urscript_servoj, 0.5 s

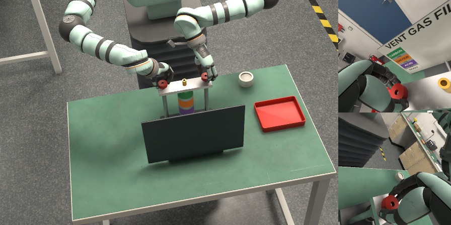R joints 79 42 -67 74 152 -100 -49, 479 -82 228, 0 0 -100, -57 82 0, 25, tips 16 22 105, 18 59 105, 3 59 105. L joints 84 37 -74 106 100 -130 159, 481 68 228, 0 -1 -100, -86 -50 0, 26, tips 12 -20 104, 18 -58 105, 3 -59 105. Torso joints 341. Base. Camera 1727 -168 1479, -66 5 -75, 17 98 -8
servoj([1.3875, 0.7277, -1.1681, 1.2862, 2.6599, -1.7425, -0.8538]) # right
rq_move(175) # right
set_thumb([0.016, 0.022, 0.105]) # right
set_index([0.018, 0.059, 0.105]) # right
set_middle([0.003, 0.059, 0.105]) # right
servoj([1.4674, 0.6472, -1.2839, 1.8518, 1.7501, -2.2630, 2.7790]) # left
rq_move(172) # left
set_thumb([0.012, -0.020, 0.104]) # left
set_index([0.018, -0.058, 0.105]) # left
set_middle([0.003, -0.059, 0.105]) # left
set_torso([0.341])
set_base([0.000, 0.000, 0.0000])

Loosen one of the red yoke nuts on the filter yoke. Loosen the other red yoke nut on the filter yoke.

servoj([1.3982, 0.9963, -1.2983, 1.7817, 1.9457, -0.9766, 0.0835]) # right
rq_move(133) # right
set_thumb([0.014, 0.015, 0.105]) # right
set_index([0.018, 0.066, 0.105]) # right
set_middle([0.003, 0.065, 0.105]) # right
servoj([1.1380, 0.8003, -0.9405, 1.9706, 1.3890, -1.6261, 1.3641]) # left
rq_move(138) # left
set_thumb([0.012, -0.014, 0.105]) # left
set_index([0.018, -0.064, 0.105]) # left
set_middle([0.003, -0.064, 0.105]) # left
